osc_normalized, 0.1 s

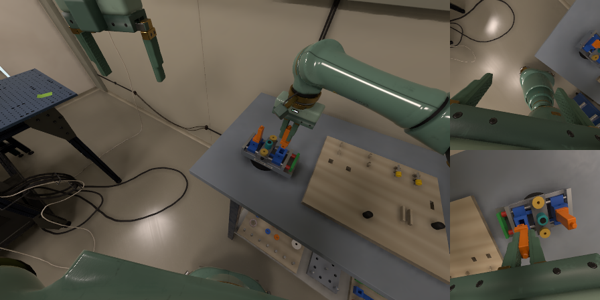R 533 -102 154, 0 0 -100, 43 91 0, 13. L 444 259 358, 0 0 -100, 0 -100 0, 110. Base. Camera 162 15 513, 61 12 -78, 19 -98 0

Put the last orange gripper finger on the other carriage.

[0.002, 0.001, -0.027, -0.003, 0.001, 0.007, 1.00, 0.000, 0.000, 0.000, 0.000, 0.000, 0.000, -1.00, 0.000, 0.000, 0.000]
